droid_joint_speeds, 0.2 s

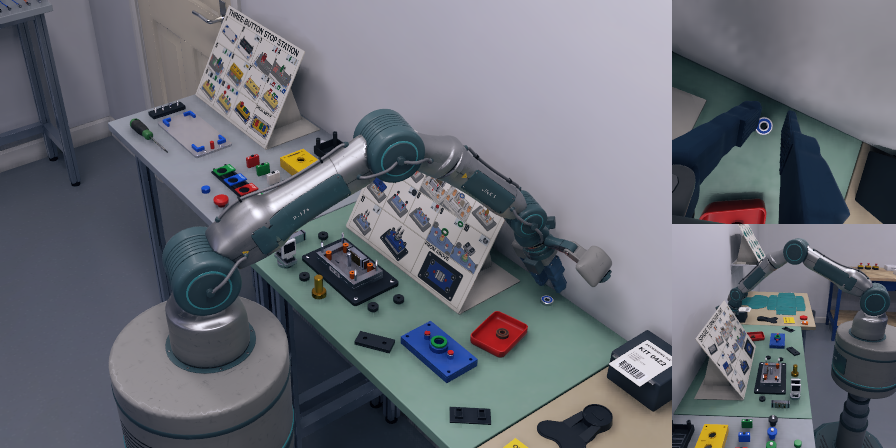R joints 27 58 75 2 19 153, 726 -357 917, 41 -20 -89, -8 -98 18, 29. Torso joints 260. Base. Camera -745 -1081 2218, 59 56 -58, 68 -74 -2

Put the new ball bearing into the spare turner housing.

[0.00, 0.11, -0.01, 0.01, -0.10, -0.01, 0.67, 0.000, 0.000, 0.000, 0.00]
